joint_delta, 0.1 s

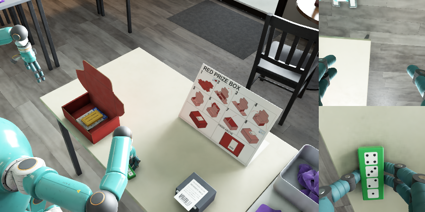R joints 111 105 -77 124 101 -83 56, 428 -348 817, 1 -1 -100, 98 -20 1, 30, tips 0 -24 145, 12 24 146, -12 24 146. L joints 125 105 -64 119 116 -105 -42, 402 341 957, 0 1 -100, 0 100 1, 116, tips 0 67 145, 12 -66 147, -12 -66 147. Torso joints 307. Base. Camera 37 -922 1913, 50 49 -72, 71 -70 2

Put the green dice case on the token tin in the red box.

R503501503500503496500485t500517494i500485496m500486496 L500500500500500500500499t500500500i500500500m500500500 B500500500
